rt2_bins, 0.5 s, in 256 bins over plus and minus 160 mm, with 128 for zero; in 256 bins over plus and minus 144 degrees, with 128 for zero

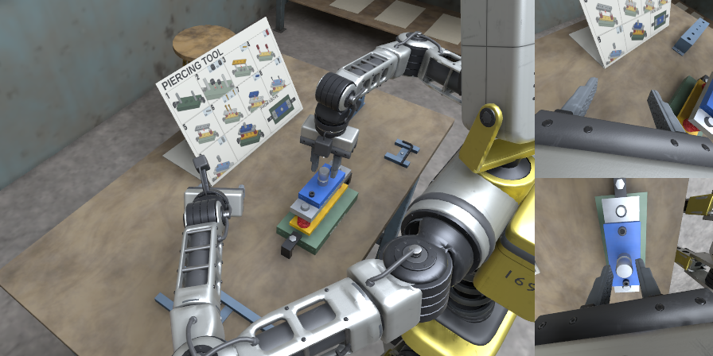R 353 -21 169, 0 0 -100, -97 -25 0, 35. L 489 170 159, 51 -64 -57, -78 -63 0, 76. Base. Camera -3 584 879, 45 -51 -73, -75 -66 0

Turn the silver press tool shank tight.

0 168 79 146 112 123 168 117 128 128 128 128 128 128 79 128 128 128
